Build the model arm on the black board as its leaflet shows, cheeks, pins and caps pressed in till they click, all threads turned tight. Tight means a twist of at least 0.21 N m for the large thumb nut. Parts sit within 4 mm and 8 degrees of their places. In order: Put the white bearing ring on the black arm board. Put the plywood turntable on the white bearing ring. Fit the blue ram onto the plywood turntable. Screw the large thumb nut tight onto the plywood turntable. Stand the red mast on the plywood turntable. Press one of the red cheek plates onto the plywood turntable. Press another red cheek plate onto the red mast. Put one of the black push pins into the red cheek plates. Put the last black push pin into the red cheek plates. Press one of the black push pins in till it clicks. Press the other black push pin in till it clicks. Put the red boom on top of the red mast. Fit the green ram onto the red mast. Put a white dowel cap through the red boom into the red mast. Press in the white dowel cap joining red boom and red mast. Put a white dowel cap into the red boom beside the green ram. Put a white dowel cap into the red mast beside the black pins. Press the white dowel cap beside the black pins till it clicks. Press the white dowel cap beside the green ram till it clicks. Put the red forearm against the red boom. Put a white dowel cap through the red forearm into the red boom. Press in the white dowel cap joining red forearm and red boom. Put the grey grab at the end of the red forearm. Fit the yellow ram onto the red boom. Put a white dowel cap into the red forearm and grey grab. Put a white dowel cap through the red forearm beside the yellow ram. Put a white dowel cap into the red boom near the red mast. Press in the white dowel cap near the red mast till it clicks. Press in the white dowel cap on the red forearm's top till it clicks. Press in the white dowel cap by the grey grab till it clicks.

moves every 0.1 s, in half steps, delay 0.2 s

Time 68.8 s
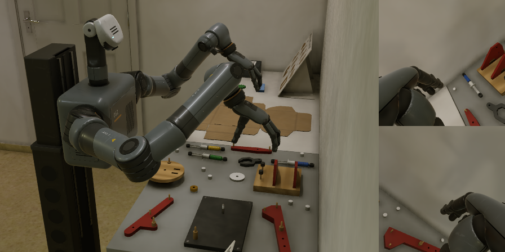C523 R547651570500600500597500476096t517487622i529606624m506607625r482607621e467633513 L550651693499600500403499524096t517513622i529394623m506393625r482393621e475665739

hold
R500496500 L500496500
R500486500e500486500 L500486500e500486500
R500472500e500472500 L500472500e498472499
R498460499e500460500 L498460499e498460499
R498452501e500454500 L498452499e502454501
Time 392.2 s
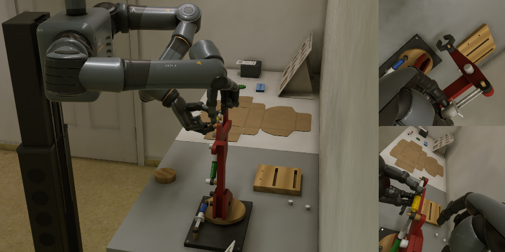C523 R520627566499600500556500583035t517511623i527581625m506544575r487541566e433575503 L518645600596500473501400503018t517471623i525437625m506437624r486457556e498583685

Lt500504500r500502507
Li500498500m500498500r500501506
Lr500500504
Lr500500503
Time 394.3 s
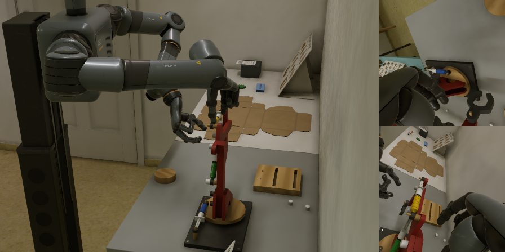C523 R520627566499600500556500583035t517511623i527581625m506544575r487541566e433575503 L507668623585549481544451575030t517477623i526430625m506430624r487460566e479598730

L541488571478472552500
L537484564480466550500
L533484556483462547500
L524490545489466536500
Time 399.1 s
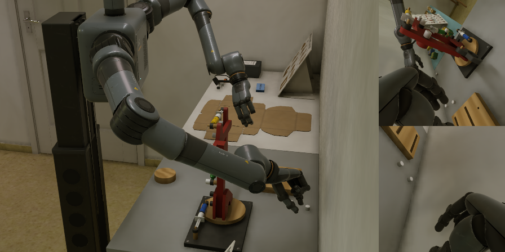C523 R574688540549583473563488577013t517526624i525567625m506544575r487540566e465608505 L550667650540591489516504599030t517477623i526430625m506430624r487460566e499568737

R508534480499498491500
R515554471500496487500
R517574457500494485500
R512578460500496485500
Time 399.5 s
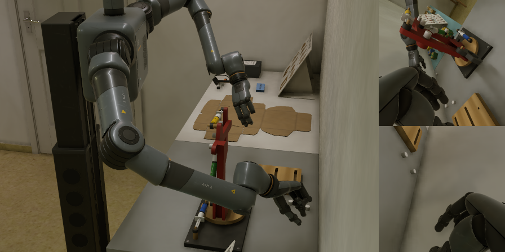C523 R577695534555579474561483578013t517526624i525566625m506544575r487540566e457630515 L550667650540591489516504599030t517477623i526430625m506430624r487460566e500568737

R510572476500496485500
R507550490
R507522498497500495500
R504504499
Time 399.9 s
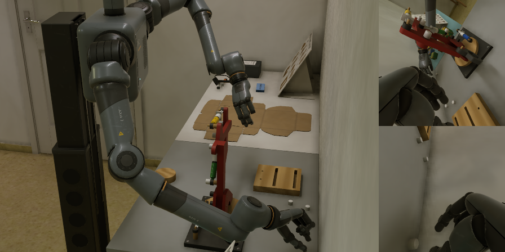C523 R579711527563574477556477579013t517526624i525566625m506544575r487540566e458646533 L550667649540591490517504599030t517477623i526430625m506430624r487460566e500568737

R500500500498500499500
hold
hold
R502516499t500501500i500499500
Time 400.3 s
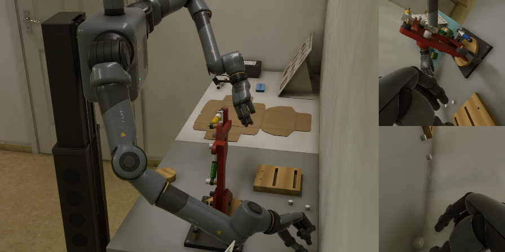C523 R579711527564573476556477579013t517526624i525566625m506544575r487540566e459647534 L550667650540591490516504599030t517477623i526430625m506430624r487460566e500568737

R503530497498502499500
R503532497
R501526498
R500514500
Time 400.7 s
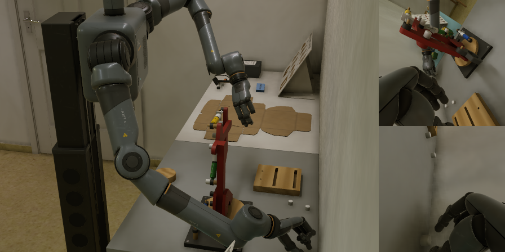C523 R580716526564573475557478579012t517527624i525566625m506544575r487540566e462648537 L550667650540591490516504599030t517477623i526430625m506430624r487460566e500568737

hold
hold
R498502499t500503500i500497500
Rt500505500i500495500
Ri499495500
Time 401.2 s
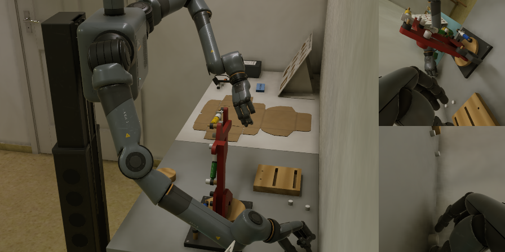C523 R580718526564573474557478579011t517527624i525565625m506544575r487540566e463649539 L550667650540591490516504599030t517477623i526430625m506430624r487460566e500568737

R500498500t500505500i499494500
R500498500t500504500i499494500
Rt500501499i500498499
Rt501505498i499495497m500500499r500500499
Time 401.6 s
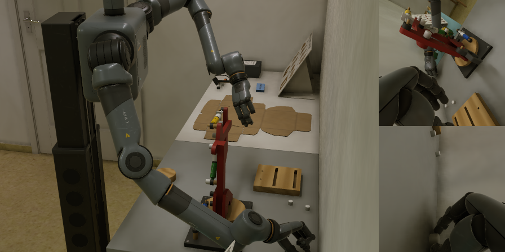C523 R579718526564573474557478579005t517531624i525561625m506544575r487540566e463649539 L550667650540591489516504599030t517477623i526430625m506430624r487460566e500568737

Rt502507498i500494497m500500497r500500497
hold
Rm500500497r500500497
Rm500500497r500500497
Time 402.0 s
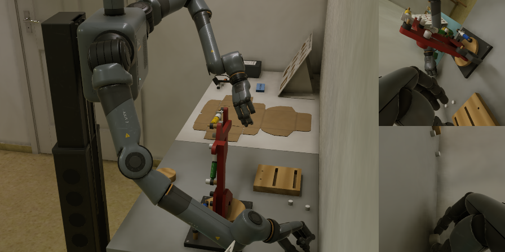C523 R579718526564573474557478579003t516532623i525559624m506544573r487540565e463649538 L550667650540591489516504599030t517477623i526430625m506430624r487460566e500568737

Rm500500497
R500496500m500500497r500500497
R500478500
R494460500498498499500m500500497r500501498
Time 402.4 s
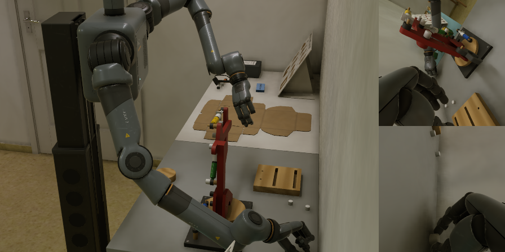C523 R579718526564573474557478579003t517532623i525559625m506544569r487540561e462649538 L550667650540591489516504599030t517477623i526430625m506430624r487460566e500568737

R466446502494484492500
R435440501490472484500
R407446503487468481500
R391458506483468480500
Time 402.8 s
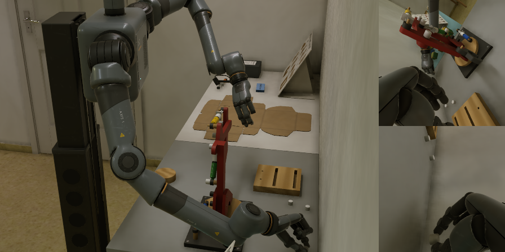C523 R575708527568569477550479584003t517532623i525559625m506544566r487541559e451647531 L550668650540591489516504599030t517477623i526430625m506430624r487460566e500568737

R384468510481470480500
R383474514480472477500e391492521
R384478517478474476500e394492532
R385480521478474476500
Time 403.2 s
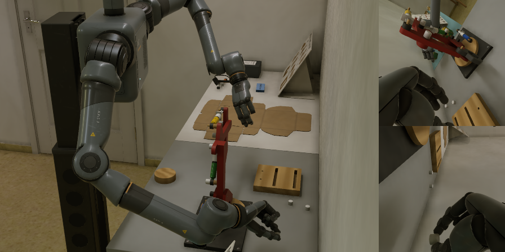C523 R551699529582556486526485595003t517532623i525559625m506544566r487541559e426644531 L550667649540591489517504599030t517477623i526430625m506430624r487460566e500568737

R384484529477474474500
R384486536473474471500
R388488545472474468500
R396490554471474466500
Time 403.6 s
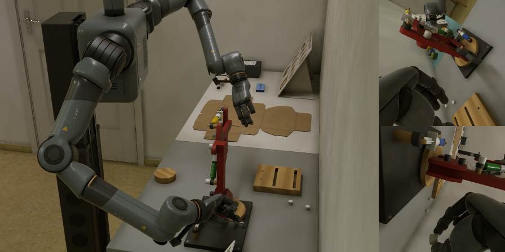C523 R526694535592538495506500600003t517532623i525559625m506544566r487541559e404640540 L550667649540591489517504599030t517477623i526430625m506430624r487460566e500568737

R406492567471476466500
R416494581471478464500
R433496595472480462500
R451494604473482465500
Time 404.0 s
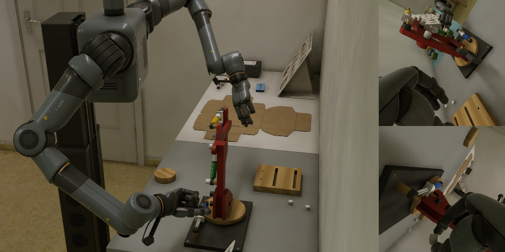C523 R504690549599515507490524597003t517532623i525559625m506544566r487541559e389634554 L550667650540591490517504599030t517477623i526430625m506430624r487460566e500568737

R468494610476484468500
R484494612482486469500e485488541
R500492615485488473500e491490514
R510490616486488477500e500498508
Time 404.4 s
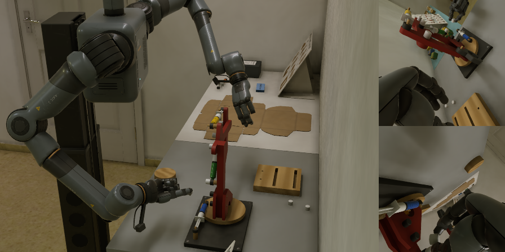C523 R494688572598491519487545588003t517532623i525559625m506544566r487541559e383630568 L550667650540591489516504599030t517477623i526430625m506430624r487460566e500568737

R519488615490490478500e508508502
R528488613492492479500e515518492
R535488609491492481500e525530493
R544486603491492481500e535538496
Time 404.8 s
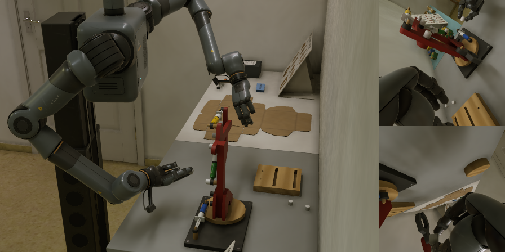C523 R497685599593475528490555583003t517532623i525559625m506544566r487541559e385632569 L550667650540591490516504599030t517477623i526430625m506430624r487460566e500568737

R554488582493494477500e549546492
R563492553493496477500e556548488
R554496521494498486500e548538479
R538498499e532524478
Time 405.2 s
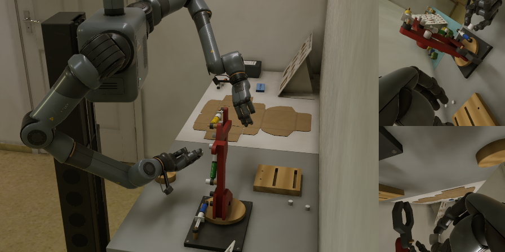C523 R508682619586461534497561579003t517532623i525559625m506544566r487541559e395642568 L550667650540591489516504599030t517477623i526430625m506430624r487460566e500568737

R521500494
R507500496
hold
hold
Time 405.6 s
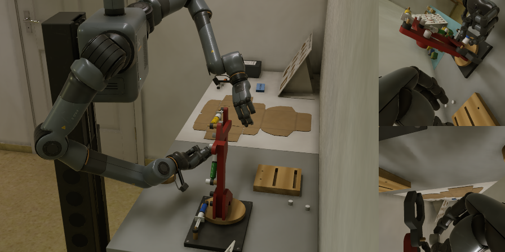C523 R515682620584458535499563578003t517532623i525559625m506544566r487541559e399645565 L550667650540591490516504599030t517477623i526430625m506430624r487460566e500568737

hold
hold
R502500499
R507500498
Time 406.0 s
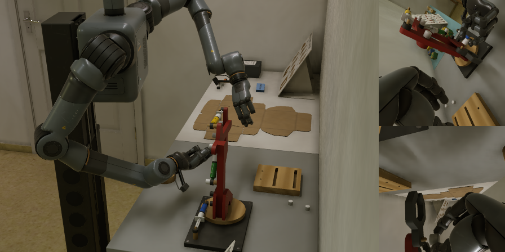C523 R515682620584459535499563578003t517532623i525559625m506544566r487541559e399645565 L550667650540591489516504599030t517477623i526430625m506430624r487460566e500568737

R509500499499500502500
R507500498
R505498497
R505500497
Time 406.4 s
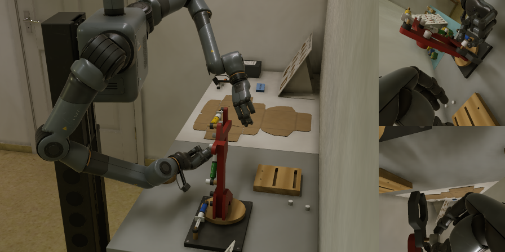C523 R517682620584459535498563578003t517532623i525559625m506544566r487541559e400646564 L550667650540591489516504599030t517477623i526430625m506430624r487460566e500568737

R504500499
R504500499
R504500499
R504500499
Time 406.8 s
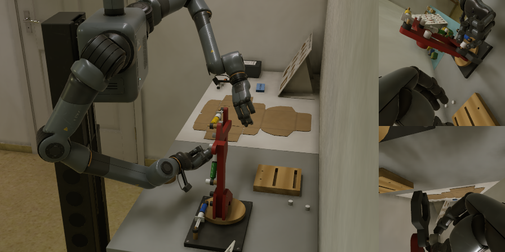C523 R518682619584459535498563578003t517532623i525559625m506544566r487541559e401646564 L550667650540591489516504599030t517477623i526430625m506430624r487460566e500568737

R504500499
hold
hold
hold
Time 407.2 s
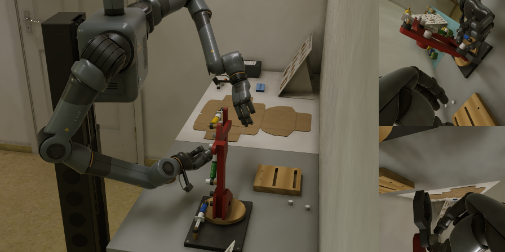C523 R519682619584459535498563578003t517532623i525559625m506544566r487541559e402646564 L550667650540591489516504599030t517477623i526430625m506430624r487460566e500568737

Rt501503499i500497499
Rt500501500i500499500
Rt500499500i500501500
Rt500498500i500502500
Rt500498500i500502500
Rt500497500i500503500
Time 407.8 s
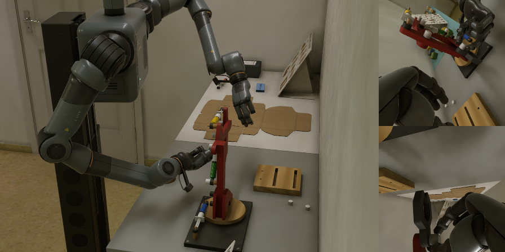C523 R519682619584459535498563578005t516531624i525560625m506544566r487541559e402646564 L550667650540591489516504599030t517477623i526430625m506430624r487460566e500568737

Rt500495500i500505500m500500503r500499503
Ri500505500m500500506r500499505
Rm500500506r500499506
Rm500500505
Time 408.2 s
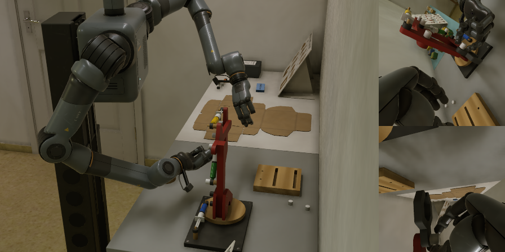C523 R519682619584459535498563578009t516528623i525564625m506544566r487541559e402646564 L550667650540591489516504599030t517477623i526430625m506430624r487460566e500568737

Rm500500503r500500503
Rm500500502
hold
Rm500500501
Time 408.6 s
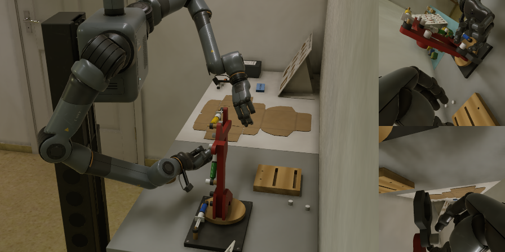C523 R519682619584459535498563578014t516525623i525567625m506544574r487540566e402646564 L550667650540591489516504599030t517477623i526430625m506430624r487460566e500568737

hold
R493504496t501501500
R474512488
R454520473505498506500
R437522453510494514500 L499500498
R434516427518490522500
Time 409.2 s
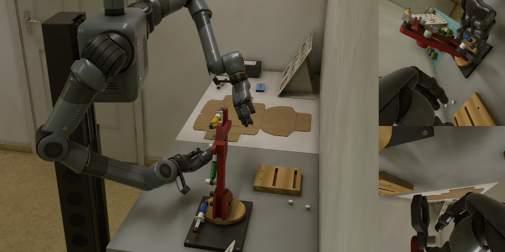C523 R513684616585460535496562579013t517526623i525567625m506544575r487540566e398644563 L550667650540591489516504599030t517477623i526430625m506430624r487460566e500568737

R444506403527486529500
R458498386530486530500
R471492378531488528500
R482488375529490528500
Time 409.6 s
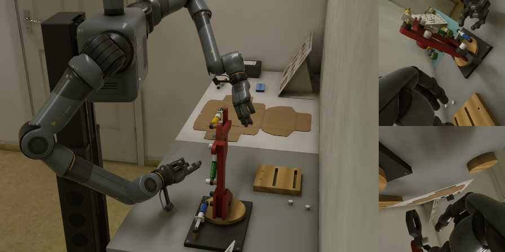C523 R502687600588471537480547586013t517526623i525567625m506544575r487540566e394637552 L550667649540591489517504599030t517477623i526430625m506430624r487460566e500568737

R492486376525492529500
R505484376522496530500
R521484379522500532500
R543484388516502536500
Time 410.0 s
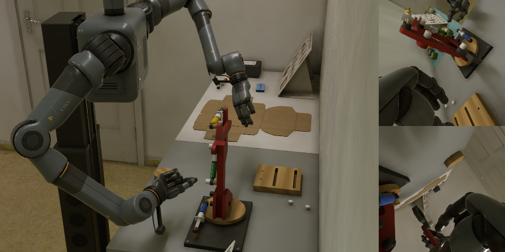C523 R498684569591486538465520592013t517526623i525567625m506544575r487540566e397627531 L550667649540591489517504599030t517477623i526430625m506430624r487460566e500568737

R567484399510506541500
R590488419508510542500
R606494447504514543500
R618500476500516542500
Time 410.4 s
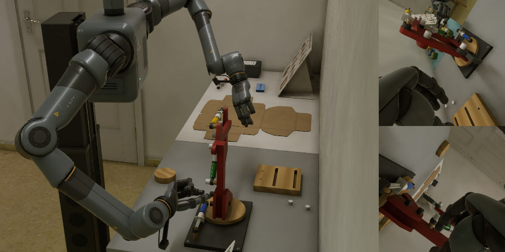C523 R509682549593507535465502594013t517526623i525567625m506544575r487540566e404623522 L550667649540591490517504599030t517477623i526430625m506430624r487460566e500569737

R622506504498516541500
R620512524496516539500
R616516538496516534500
R612520551496514532500
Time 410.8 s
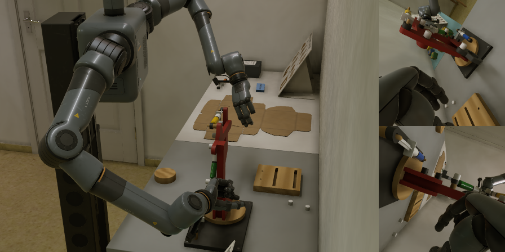C523 R535684545590536525476492597013t517526623i525567625m506544575r487540566e422623512 L550667649540591490516504599030t517477623i526430625m506430624r487460566e500569737

R607524560499514531500
R603528567499514529500
R599530574499514529500
R595534578502516528500
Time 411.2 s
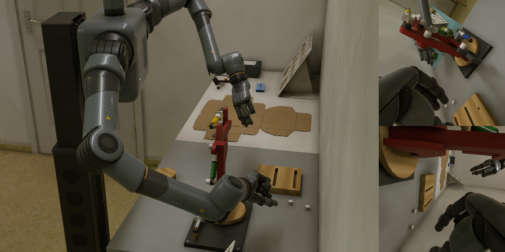C523 R562691558579559514491488599013t517526623i525567625m506544575r487540566e452627511 L550667649540591490516504599030t517477623i526430625m506430624r487460566e500569737

R590538582504516526500
R584542587504516526500
R580546587506520529500
R570548580506522527500
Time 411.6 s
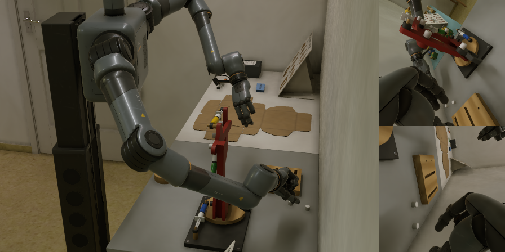C523 R583700574567574507507484599013t517526623i525567625m506544575r487540566e477629522 L550667649540591490516504599030t517477623i526430625m506430624r487460566e500569737

R550546563505520525500
R528536544503516518500
R514520523501510509500
R503508509
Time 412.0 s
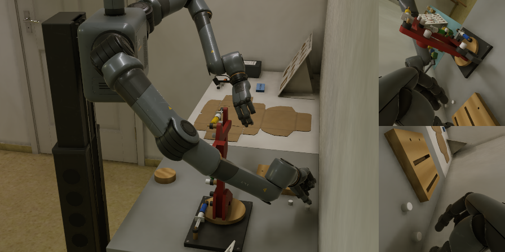C523 R594709587554584502523483596013t517526623i525567625m506544575r487540566e491630535 L550668649540591490516504599030t517477623i526430625m506430624r487460566e500569737

R499502504
hold
hold
hold
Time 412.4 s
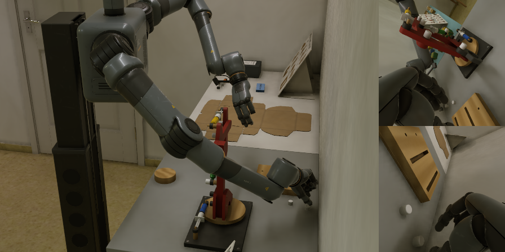C523 R594711588552586501527483595013t517526623i525567625m506544575r487540566e494631539 L550667649540591490516504599030t517477623i526430625m506430624r487460566e500569737

hold
R500516500t500501500i500499500
R500534500499500502500t500503499i500496499m500500499
R499536502t500501500i500499500m500500501
R500528500t500503499i500497499m500500499
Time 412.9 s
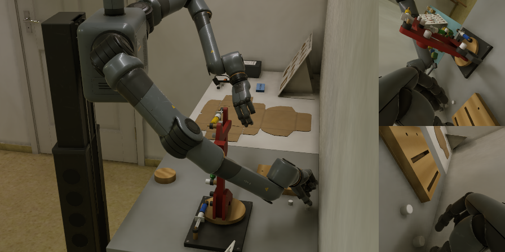C523 R595712588552586501526483595013t517526623i525567625m506544575r487540566e494632540 L550667649540591489517504599030t517477623i526430625m506430624r487460566e500568737

R498516499t500505499i500496499m500500497r500500497
Rt500498500i500501500m500501500r500500501
R500500500t500501500i500499500m500500501r500501500
Rt499497501i500503501m500500502r500500502
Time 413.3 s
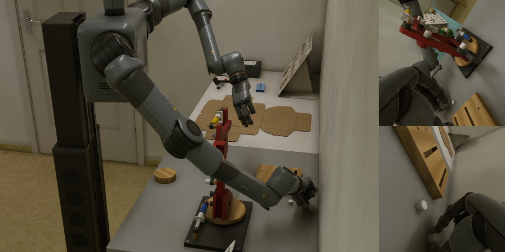C523 R594719589551586501526484595006t517531622i525562624m506544573r487540565e494635546 L550668649540591489516504599030t517477623i526430625m506430624r487460566e500568737

hold
Rt500500501i500500501
Rt500504500i499496500
hold
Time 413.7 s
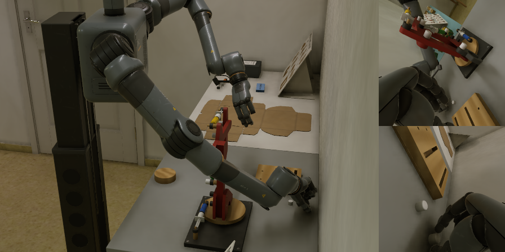C523 R594719589551586501527484595010t516528623i525565625m506544575r487540567e494635546 L550667649540591489516504599030t517477623i526430625m506430624r487460566e500569737

Rt500505500i499495500
Ri499496500
Rt501500500i500499500
Rt501504499i500496498m500500499r500500498
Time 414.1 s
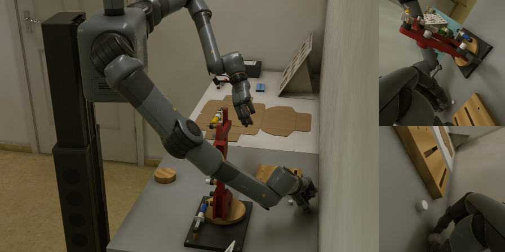C523 R594719589551586501527484595004t516532624i525561625m506544575r487540567e494635546 L550667649540591490516504599030t517477623i526430625m506430624r487460566e500569737

Rt501506498i499495498m500500497r500500497
Rt501507498i500493498
Rm500500497r500500497
R500498500m500500497r500500497
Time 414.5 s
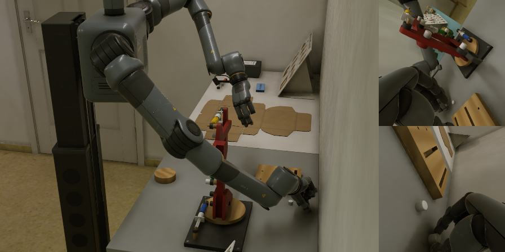C523 R594719589551586501527484595003t516533623i525560625m506544573r487540565e494635546 L550667649540591489516504599030t517477623i526430625m506430624r487460566e500569737

Rm500500497r500500497
Rm500500497r500500497
R500496500
R500478500m500500497r500501498
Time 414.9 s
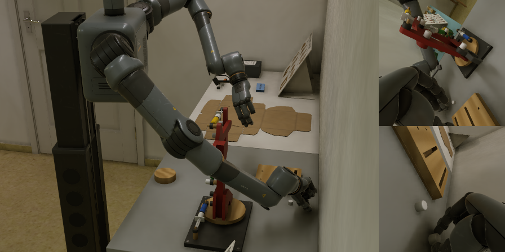C523 R594718589551586501527484595003t516533623i525560625m506544569r487540561e494635546 L550667649540591489516504599030t517477623i526430625m506430624r487460566e500568737

R500454500499500498500
R494426500497506491500
R487402502496512484500r500501499
R480388504497512482500
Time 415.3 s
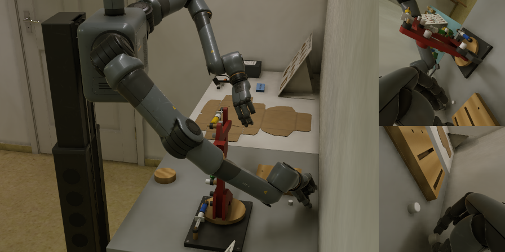C523 R595711589553585499527484595003t516533623i525560625m506544566r487541559e493630536 L550668649540591489516504599030t517477623i526430625m506430624r487460566e500568737

R479380508498512480500
R478380510498510480500
R478382512499510483500
R477382514501510484500
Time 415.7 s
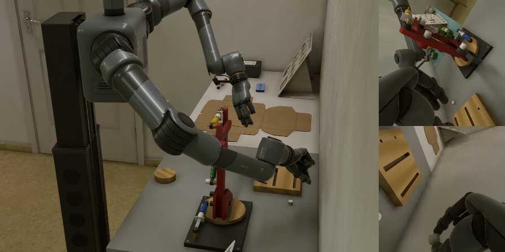C523 R591689589562578492533483593003t516533623i525560625m506544566r487542558e490619523 L550667649540591489517504599030t517477623i526430625m506430624r487460566e500568737

R474382515503508482500
R474382515503508482500
R474384517503508482500
R470384522504508480500
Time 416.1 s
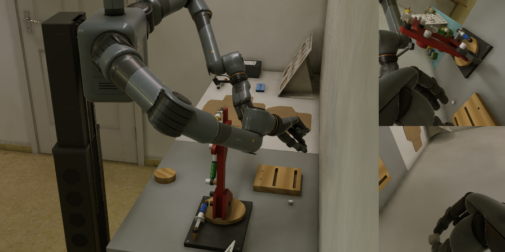C523 R586662592572569488537477590003t516533623i525560625m506544566r487542558e488603514 L550668649540591489516504599030t517477623i526430625m506430624r487460566e500568737

R467386525505508478500
R464388529506508475500e492470491
R456392533506510473500
R446402540507510471500
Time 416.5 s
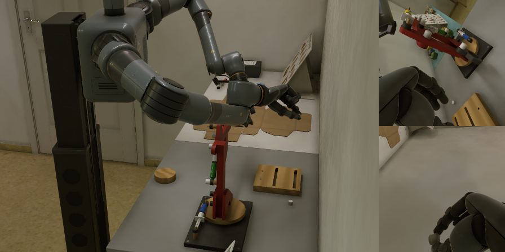C523 R579633597581556484539467586003t516533623i525560625m506544566r487542558e485591509 L550668649540591489517504599030t517477623i526430625m506430624r487460566e500568737

R436414545508508467500
R419440552506510460500e525536520
R405466559505510458500
R397500556502510459500
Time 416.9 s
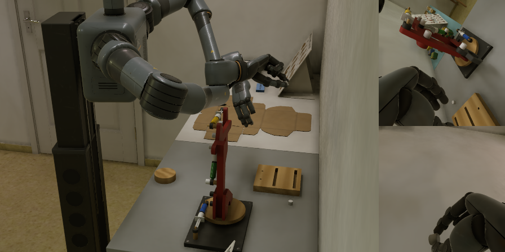C523 R567611605591536481535453581003t516533623i525560625m506544566r487542558e487594511 L550667649540591490517504599030t517477623i526430625m506430624r487460566e500569737

R392530551498512460500
R393554542493510460500e519596562
R397568535492510464500e508588561
R401578530490510465500e496586561
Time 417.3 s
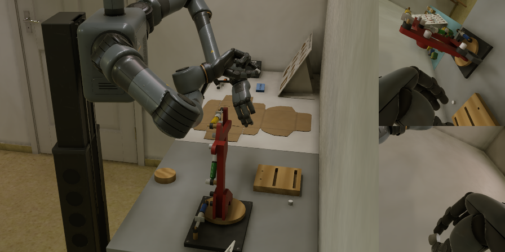C523 R547610615596511475527444578003t516533623i525560625m506544566r487542558e492609519 L550667649540591489516504599030t517477623i526430625m506430624r487460566e500568737

R404584527487512467500e486580559
R408590520485512466500e479572556
R416594514484512464500e463570545
R444592506483510459500e449562528
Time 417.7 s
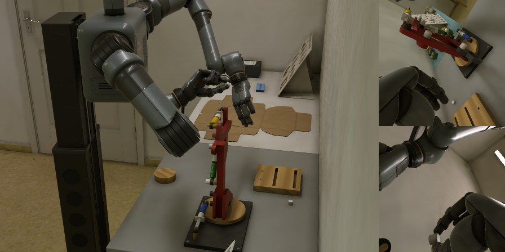C523 R524625621593483467518443580003t516533623i525560625m506544566r487542558e491627532 L550667649540591490516504599030t517477623i526430625m506430624r487460566e500569737

R476582497483508461500e452546514
R505554491489506476500e475520505
R524520491e498500499
R522504496e506494495
